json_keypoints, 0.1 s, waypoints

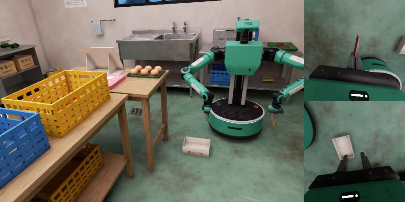R 634 -249 476, 0 -1 -100, 100 0 0, 40. L 485 286 447, 0 1 -100, 1 -100 -1, 2. Base. Camera 2277 -93 1435, -84 -34 -43, -34 94 -7
{"right": {"points": [634.4, -248.9, 595.9, 604.2, -249.5, 476.0, 664.2, -249.5, 475.8]}, "left": {"points": [484.2, 285.2, 566.8, 484.6, 275.0, 446.7, 484.4, 296.7, 446.9]}, "base": [0.0, 0.0, 0.000]}

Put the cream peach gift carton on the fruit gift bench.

{"right": {"points": [623.7, -254.0, 579.1, 593.5, -254.7, 459.2, 653.4, -254.7, 459.0]}, "left": {"points": [483.8, 286.2, 566.9, 484.4, 276.3, 446.9, 484.2, 296.3, 446.9]}, "base": [0.0, 0.5, 0.000]}
